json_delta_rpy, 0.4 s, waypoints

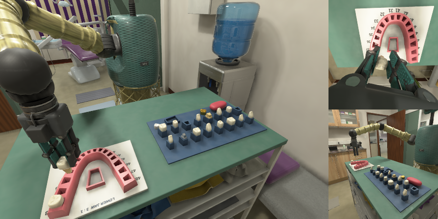R 868 -464 149, 0 0 -100, 35 94 0, 28. Base. Camera 1250 -351 478, -76 36 -54, 44 90 -2

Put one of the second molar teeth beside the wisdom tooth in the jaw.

{"arm": {"position": {"x": 4.1, "y": -37.2, "z": -19.3}, "rotation": {"roll": -0.5, "pitch": 0.0, "yaw": 4.2}, "grip": 0.19}, "base": {"forward": 0.1, "left": 0.0, "turn_left": 0.0}}
